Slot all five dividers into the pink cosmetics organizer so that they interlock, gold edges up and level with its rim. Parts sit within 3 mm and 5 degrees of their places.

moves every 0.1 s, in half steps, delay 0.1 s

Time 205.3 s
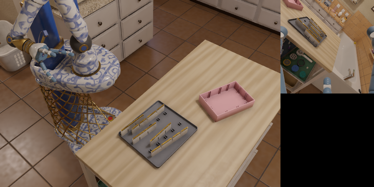C548 R407704482586517453455486412142t500418647i571541647m429541647e407637534

hold
R500494500
R500482500e500482500
R500466500e499464499
R500454500e500456500
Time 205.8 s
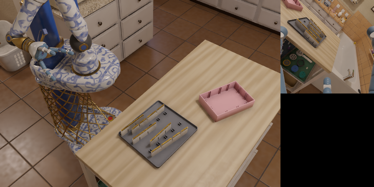C548 R407700482586517453455486412142t500418647i571541647m429541647e407633534

R500448500e507456504
R500452500e506458503
R500460500e500460500
R500462500e499460499
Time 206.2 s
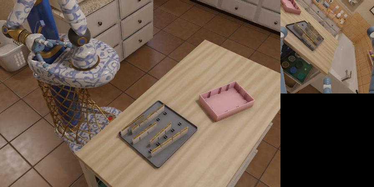C548 R407690482586517453455486412142t500418647i571541647m429541647e408624534

R500464500e496460499
R501474499e490464496
R500490500
hold
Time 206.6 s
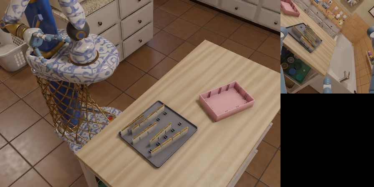C548 R407684482586517453455486412142t500418647i571541647m429541647e407617533

hold
hold
hold
B501501500
B507506500
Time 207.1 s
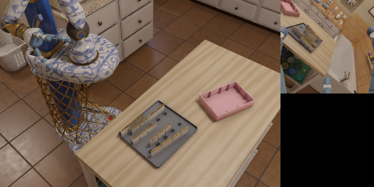C548 R407685482586517453455486412142t500418647i571541647m429541647e407617534

B516513500
B526521499
B534528499
B540533500
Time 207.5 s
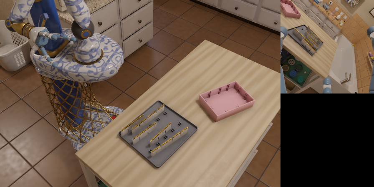C548 R418685485586517453455486412142t500418647i571541647m429541647e420617537

B544536499
B545537499
B543535499
R500500500 B538531499
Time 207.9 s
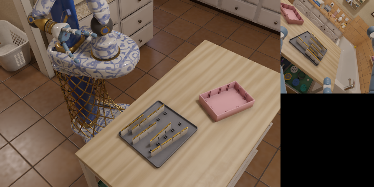C548 R442684492586517452454486412142t500418647i571541647m429541647e444617544

B531526500
B524520500
B514511500
hold
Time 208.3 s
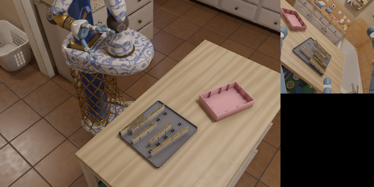C548 R457684496586517452454486412142t500418647i571541647m429541647e457617548

hold
hold
hold
hold
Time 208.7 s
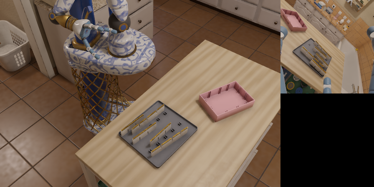C548 R458685496586517452454486412142t500418647i571541647m429541647e458617548

hold
hold
hold
R503502497497496503500t500505500i496498500m504498500
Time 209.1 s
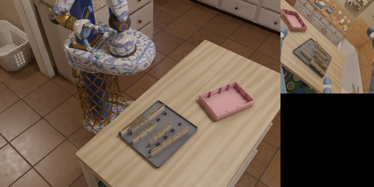C548 R457685496586517452454486412142t500418647i571541647m429541647e458617548

R507506493491492505500t500510500i491495500m509495500
R513512488486488508500t500511500i490494500m510494500
R519518482479482512500t500510500i491495500m509495500
R522524476471476516500t500507500i491495500m509495500
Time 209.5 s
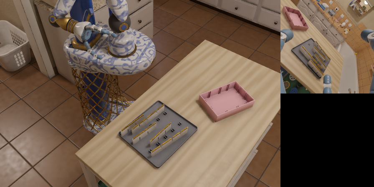C548 R460687493589518459464473410122t500431647i560535647m440535647e455618545

R525526474469472519500t500505500i491495500m509495500
R527528474467470518500t500505500i491495500m509495500
R529528475466472516500t500506500i491495500m509495500
R529530475466472516500t500507500i491494500m509494500
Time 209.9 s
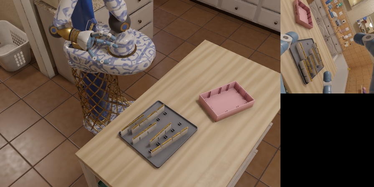C548 R466694488594522475489448415101t500438647i549528647m451528647e449620539

R529530475466472516500t500508500i491494500m509494500
R529530475466472516500t500508500i490494500m510494500
R529530475466470516500t500508500i490494500m510494500
R529530475466470516500t500508500i489494500m511494500
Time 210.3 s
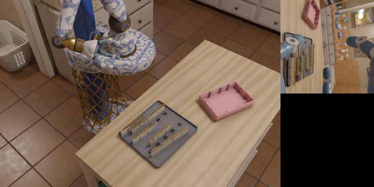C548 R472701483595529490515427433076t500448647i538521647m462521647e446622532

R527532476467472515500t500509500i489494500m511494500
R527532476467470515500t500512499i489494499m511494499
R527532476467468515500t500512499i488494499m512494499
R527532476467470515500t500512500i489494500m511494500e492510477
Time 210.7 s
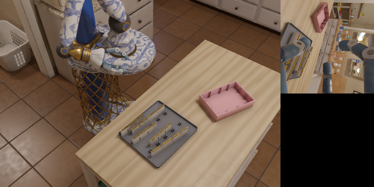C548 R478708478592539505537416460047t500462646i524514647m476514647e445625525

R529532478467470515500t500512500i496497500m504497500e495510480
R527532479469468514500t500511500i496497500m504497500e502510476
R526532478469466514500t500512500
R524532479469468516500t500505498i490495496m510495496
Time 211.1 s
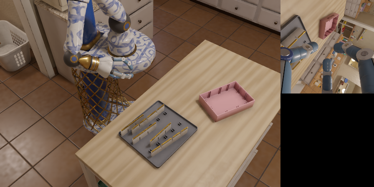C548 R484716473585550517552415492027t500476647i518510647m482510647e444628519

R526530481469468516500t500501500i499499500m501499500
R527530479470466515500t500501500i499499500m501499500
R526530478471464516500t500511496i490494494m510494494
R523530481473464518500t500501501i502501501m498501501
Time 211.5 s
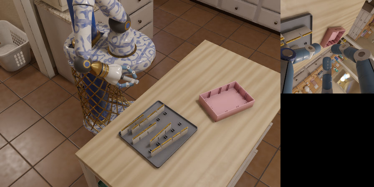C548 R489723469573564525559423526016t500481645i513507645m487507645e447629514

R524528482473464518500t500501500i499500500m501500500
R524528482473464518500t500497503i507504504m493504504
R523526483473464518500t500499501
R523526483473464518500
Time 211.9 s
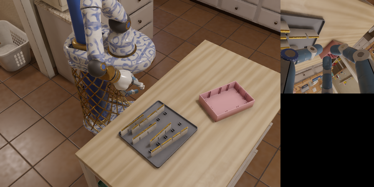C548 R493730465555578529556439556020t500481647i515508646m485508646e452630510

R523524483476464518500
R522522485476462518500
R520522486476462518500
R519520488477462519500
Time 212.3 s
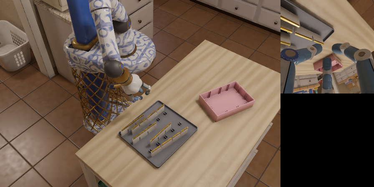C548 R497736461536589527543459580022t500481647i516509647m484509647e458631507

R519518488478462521500
R520516489478462521500
R519516490478462521500
R517514489478460521500
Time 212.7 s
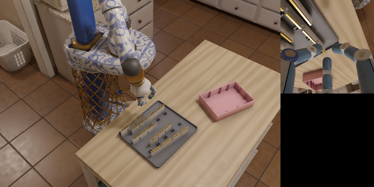C548 R501740458514597519521478595022t500481647i516509647m484509647e465631506

R516512490480460519500
R516508493481460521500
R516506493481460521500
R513506493483462522500
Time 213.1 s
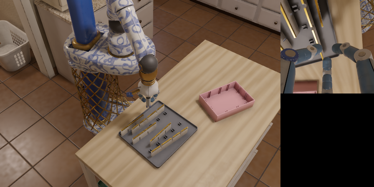C548 R504742456495600507493493599022t500481647i516509647m484509647e473630506

R511504495483460522500
R513502496483460522500
R511500497484460524500
R510498496485460522500
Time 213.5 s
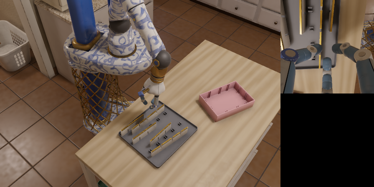C548 R506743454478597491463501593022t500481647i516509647m484509647e480630508

R510498496485460522500
R510502496485462522500
R510506499487466521500
R507512499490476515500
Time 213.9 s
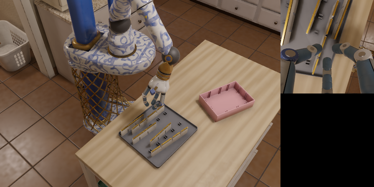C548 R508743453468591473438501579022t500481647i516509647m484509647e486630510

R503516500494484511500
R501516499497492506500
R500512500
R499506501
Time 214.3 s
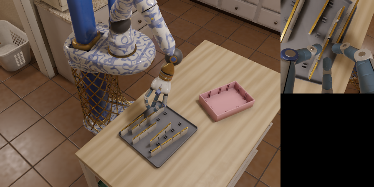C548 R508746452465588468432500574022t500481647i516509647m484509647e489631509

hold
hold
R500502500
R499508501
R499516504
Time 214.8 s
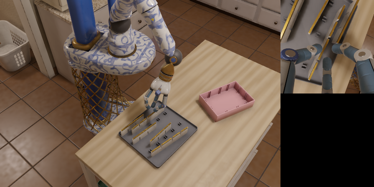C548 R508747452465588468433500574022t500481647i516509647m484509647e489631509

R497520506
R497524506
R497528506
R500528503
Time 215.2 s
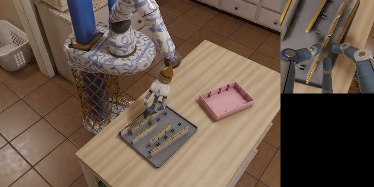C548 R507753454465588468433500574022t500481647i516509647m484509647e491633506

R500526503
R500524500
R500522500
R500520500
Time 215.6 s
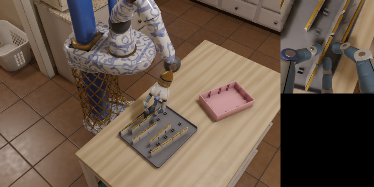C548 R507758454465588468433500574022t500481647i516509647m484509647e494636504

R500518500
R500512500
R500506500e496504493
hold
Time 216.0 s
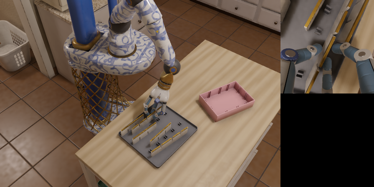C548 R507761454465588468432500574022t500481647i516509647m484509647e494638502

hold
R500500500
hold
Rt500503500i497499500m503499500
Rt500505500i495498500m505497500
Rt500505500i495497500m505497500
